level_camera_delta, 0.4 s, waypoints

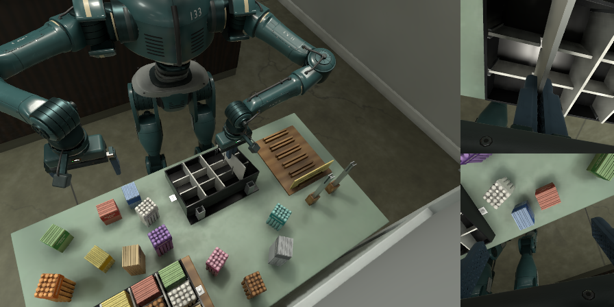R -270 632 328, 0 100 0, -95 0 -32, 110. L 87 820 532, 0 100 0, -86 0 -51, 3. Base. Camera 957, 9 83 54, 99 -10 0

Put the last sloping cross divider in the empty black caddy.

R500501500 L500531500500500500497 B500500500
